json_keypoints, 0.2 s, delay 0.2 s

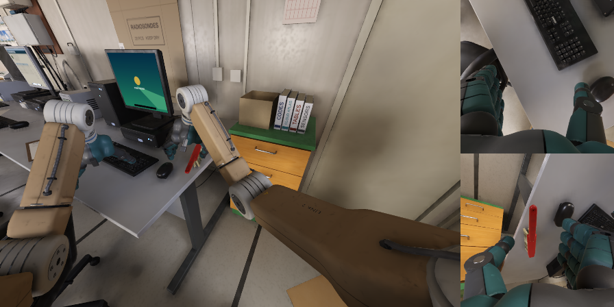R 729 -53 156, 40 12 -91, 31 91 26, 99, tips 0 -63 180, 43 61 183, 14 61 183, -14 61 183, -43 61 183. L 750 274 140, 42 19 -89, 30 -95 -6, 156, tips 0 97 180, 43 -93 183, 14 -93 183, -14 -93 183, -43 -93 183. Head -20 33. Camera 140 -29 515, 78 -29 -55, -34 -94 0
{"right": {"points": [681.8, -67.6, 265.6, 710.7, -107.2, 141.0, 747.9, 1.2, 171.7], "thumb": [0.0, -63.5, 180.2], "index": [42.7, 61.0, 183.2], "middle": [14.2, 61.0, 183.2], "ring": [-14.2, 61.0, 183.2], "little": [-42.7, 61.0, 183.2]}, "left": {"points": [700.2, 250.6, 246.7, 776.8, 189.6, 134.5, 724.1, 357.6, 145.9], "thumb": [0.0, 96.6, 180.2], "index": [42.7, -93.4, 183.4], "middle": [14.2, -93.4, 183.4], "ring": [-14.2, -93.4, 183.4], "little": [-42.7, -93.4, 183.4]}, "head": [-0.349, 0.576]}

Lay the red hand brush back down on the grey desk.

{"right": {"points": [650.8, -74.7, 285.0, 701.7, -108.9, 165.7, 732.6, -1.1, 208.3], "thumb": [0.0, -63.6, 180.1], "index": [42.7, 61.4, 183.2], "middle": [14.2, 61.4, 183.2], "ring": [-14.2, 61.4, 183.2], "little": [-42.7, 61.4, 183.2]}, "left": {"points": [700.2, 250.3, 246.6, 776.9, 189.5, 134.4, 724.2, 357.4, 146.0]}}
